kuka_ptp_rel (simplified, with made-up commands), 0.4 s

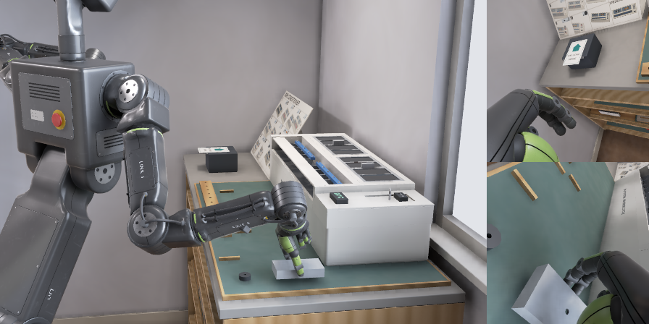R joints -30 26 73 98 78 -98 -99, 155 -577 52, 22 -22 -95, 70 71 0, 51, tips 15 14 124, 24 80 125, 6 80 125, -10 40 62, -21 39 56. L joints 123 71 -119 136 65 -69 70, 409 249 249, 1 1 -100, -100 1 -1, 47, tips 15 -16 125, 24 -78 126, 6 -78 126, -10 -40 66, -21 -39 59. Torso joints 450. Base. Camera -948 -1238 639, 78 57 -26, 59 -80 1

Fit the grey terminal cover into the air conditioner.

R: PTP_REL {A1 -8.67, A2 9.39, A3 4.71, A4 4.23, A5 11.08, A6 0.26, A7 11.67}
R: GRIP(35.7)
R: SET_ring({ring_x 0.1, ring_y 1.0, ring_z -2.8})
R: SET_little({little_x -0.5, little_y -0.2, little_z -1.6})
L: PTP_REL {A1 -0.11, A2 -0.06, A3 -0.05, A4 -0.05, A5 -0.12, A6 0.08, A7 0.06}
